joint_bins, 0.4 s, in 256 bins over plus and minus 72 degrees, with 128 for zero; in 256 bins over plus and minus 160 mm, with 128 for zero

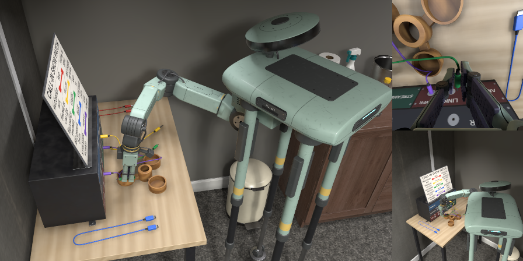R joints -24 102 -83 104 -85 92 -105, 360 503 101, 10 12 -99, -80 60 -1, 11. Torso joints 611. Base. Camera -558 1023 1154, 57 -54 -62, -67 -74 3

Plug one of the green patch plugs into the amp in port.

118 122 120 117 121 122 116 0 128 128 128 128
